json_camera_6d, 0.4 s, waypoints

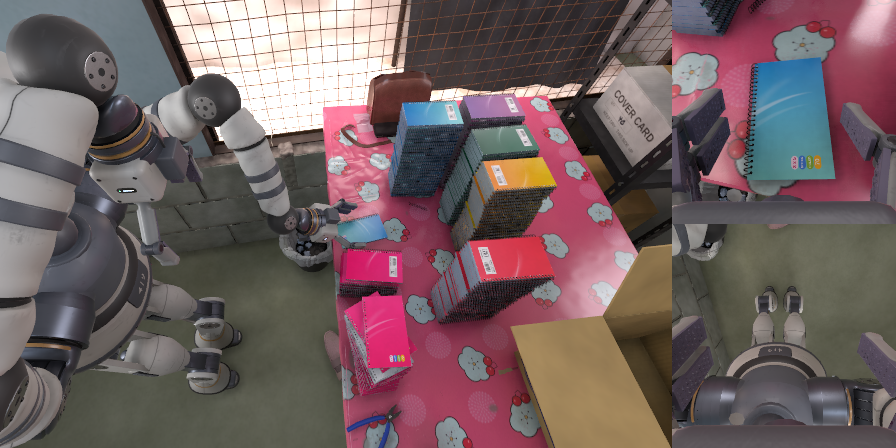R -214 -9 469, 0 51 86, 7 86 -51, 120. L 51 7 905, 73 8 68, 26 89 -38, 97. Camera 1567, 0 -51 -86
{"right": {"position": [-0.214, -0.009, 0.469], "rotation": [0.997, -0.062, 0.036, 0.072, 0.858, -0.509], "gripper": 0.120}, "left": {"position": [0.051, 0.007, 0.905], "rotation": [0.634, -0.453, -0.627, 0.260, 0.888, -0.380], "gripper": 0.097}}

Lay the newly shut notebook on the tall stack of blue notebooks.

{"right": {"position": [-0.214, -0.009, 0.469], "rotation": [0.997, -0.062, 0.036, 0.072, 0.858, -0.509], "gripper": 0.120}, "left": {"position": [0.052, 0.014, 0.915], "rotation": [0.635, -0.453, -0.626, 0.259, 0.888, -0.379], "gripper": 0.097}}
